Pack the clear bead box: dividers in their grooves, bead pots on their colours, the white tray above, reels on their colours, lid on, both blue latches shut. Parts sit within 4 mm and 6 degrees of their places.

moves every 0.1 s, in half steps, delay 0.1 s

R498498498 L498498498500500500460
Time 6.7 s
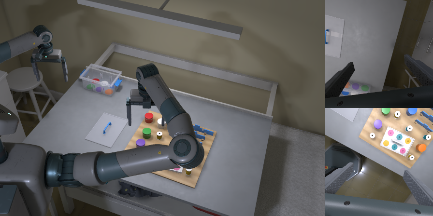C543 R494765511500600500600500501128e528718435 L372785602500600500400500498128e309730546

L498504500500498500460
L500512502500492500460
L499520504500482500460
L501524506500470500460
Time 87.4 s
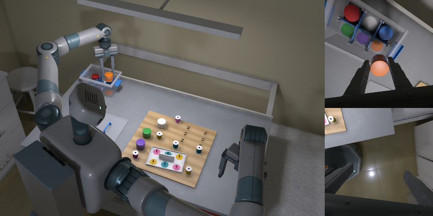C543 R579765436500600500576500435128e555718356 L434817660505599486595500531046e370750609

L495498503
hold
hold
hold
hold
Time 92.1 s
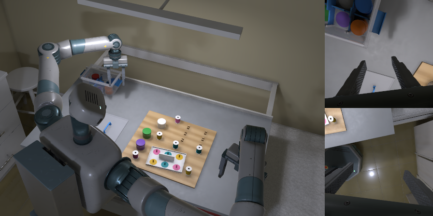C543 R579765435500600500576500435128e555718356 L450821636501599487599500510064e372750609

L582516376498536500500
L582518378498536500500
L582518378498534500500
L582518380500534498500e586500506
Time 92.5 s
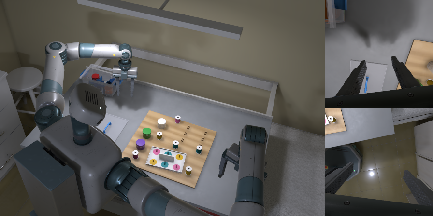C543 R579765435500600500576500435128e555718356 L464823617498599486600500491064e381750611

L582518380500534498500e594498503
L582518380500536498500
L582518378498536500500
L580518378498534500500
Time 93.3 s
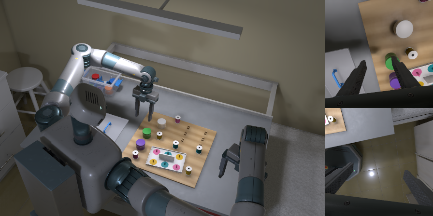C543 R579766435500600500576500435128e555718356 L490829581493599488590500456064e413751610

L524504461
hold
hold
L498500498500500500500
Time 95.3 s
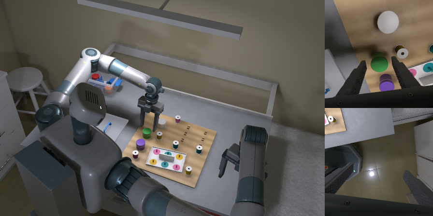C543 R579765435500600500576500435128e555718356 L495839573493599488588500453064e421757609

L498510500
hold
L496500499500500498493
hold
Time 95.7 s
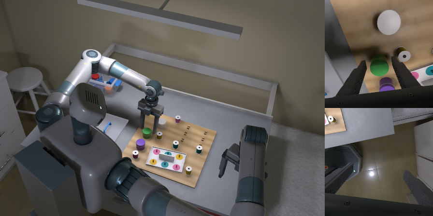C543 R579765435500600500576500435128e555718356 L495843573493599487588500453064e421758609

hold
L498498500500500500500
hold
L498498500500500500488
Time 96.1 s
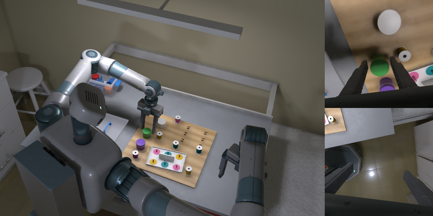C543 R579765435500600500576500435128e555718356 L495843573494599488588500453057e421759609

hold
L498498500500500500497
hold
L498490500
L498476500500500500496
L491450507500502500509
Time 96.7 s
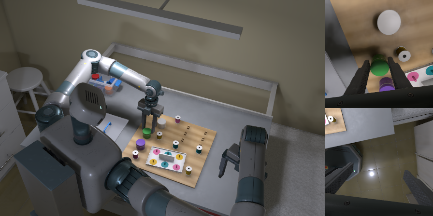C543 R579765435500600500576500435128e555718356 L496842573494599487588500453046e421758609

L482420516
L465402535500506500500
L445400557500510500500
L424412578500514500500
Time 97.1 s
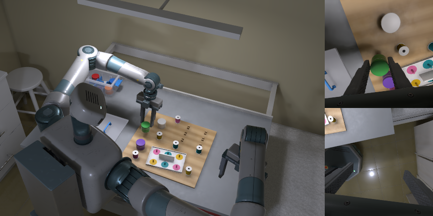C543 R579765435500600500576500435128e555718356 L493831576494599488587500451046e418753609

L410430594500516500500
L403448603500518500500e394476507
L400462609500518500500
L398474609500518502500
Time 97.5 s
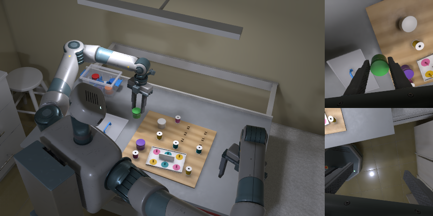C543 R579765435500600500576500435128e555718356 L479820590493599488583499444046e402748611

L395482610500518502500
L395488612502518502500
L395492614502518500500
L395494612502518500500e417506490
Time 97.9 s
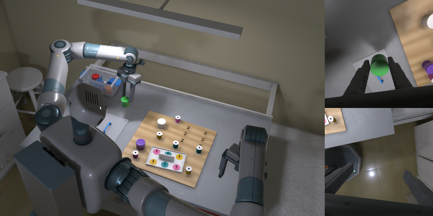C543 R579765435500600500576500435128e555718356 L463817608491599489577500436046e386747611

L395498612500518500500e427506490
L395498612500518500500e435504489
L395498612500518500500
L395498612502518500500
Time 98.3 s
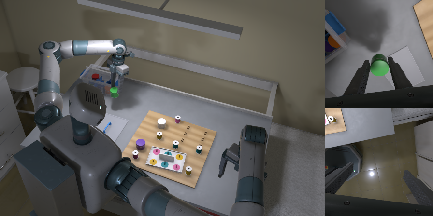C543 R579765435500600500576500435128e555718356 L447817626491599489570499429046e373748609

L393498612502518500500
L395498612502518500500
L395498612502518500500
L395498612502518502500
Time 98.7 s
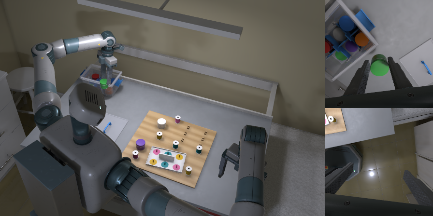C543 R579765435500600500576500435128e555718356 L431817644490599490563499422046e365750607

L395500610502518502500e490502497
L402500605502516502500e502500500
L410498596502512500500e506496501
L426498578502508500500
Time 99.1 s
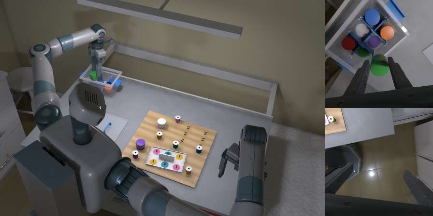C543 R579765436500600500576500435128e555718356 L415817661489599491555499417046e362751607

L445496559
L467496536
L483496518
hold
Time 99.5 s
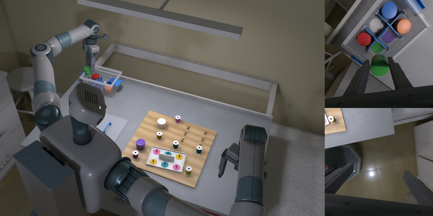C543 R579765436500600500576500435128e555718356 L406817670489599492553499415046e363750607

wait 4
L500498498
L502498498
hold
hold
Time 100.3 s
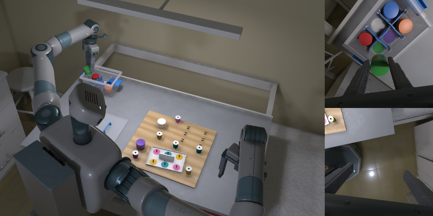C543 R579765436500600500576500435128e555718356 L406817671488599492553500415046e364750607

hold
hold
L499510496
L501526496
L501550496
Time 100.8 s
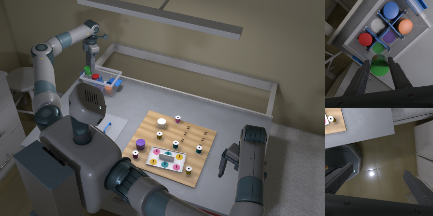C543 R579765435500600500576500435128e555718356 L406818671488599492553500415046e364751607

L501572496
L498584498
L498586498
L498576498
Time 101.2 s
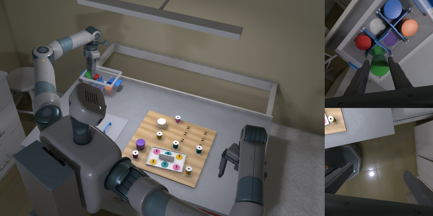C543 R579765436500600500576500435128e555718356 L406829671488599492553499415046e364755607

L500566498
L500554498
L500546498
L498536498
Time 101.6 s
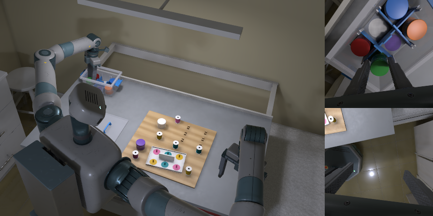C543 R579765436500600500576500435128e555718356 L407840671488599492553499415046e365759608

L498526498
hold
L498506500
hold
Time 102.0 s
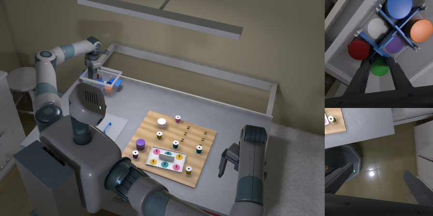C543 R579765435500600500576500435128e555718356 L406844671488599492553499415046e365762608

hold
hold
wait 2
L498502500502500500510
L498502498502500500503
